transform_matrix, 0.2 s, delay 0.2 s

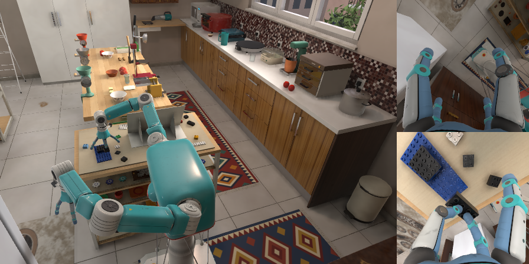R 348 -570 139, 1 0 -100, -17 98 0, 7, tips 0 -10 123, 86 0 116, 0 10 123, -86 0 116. L 484 33 267, 0 1 -100, 0 -100 -1, 126, tips 0 73 123, 73 0 123, 0 -73 123, -73 0 123. Base. Camera 264 915 1202, -29 -78 -56, -94 33 4
right matrix: -0.985 -0.173 0.007 0.348 -0.173 0.985 -0.002 -0.570 -0.006 -0.003 -1.000 0.139; gripper: 0.007; thumb: 0.000 -0.010 0.123; index: 0.086 0.000 0.116; middle: 0.000 0.010 0.123; ring: -0.086 0.000 0.116
left matrix: 1.000 0.002 0.004 0.484 0.002 -1.000 0.009 0.033 0.004 -0.009 -1.000 0.267; gripper: 0.126; thumb: 0.000 0.073 0.123; index: 0.073 0.000 0.123; middle: 0.000 -0.073 0.123; ring: -0.073 0.000 0.123
base: 0.000 0.000 0.000

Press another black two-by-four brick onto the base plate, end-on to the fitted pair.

right matrix: -0.994 -0.106 0.009 0.386 -0.106 0.994 -0.004 -0.623 -0.009 -0.004 -1.000 0.099; gripper: 0.000; thumb: 0.000 -0.006 0.121; index: 0.086 0.000 0.117; middle: 0.000 0.005 0.120; ring: -0.086 0.000 0.117
left matrix: 1.000 0.002 0.004 0.484 0.002 -1.000 0.009 0.033 0.004 -0.009 -1.000 0.268
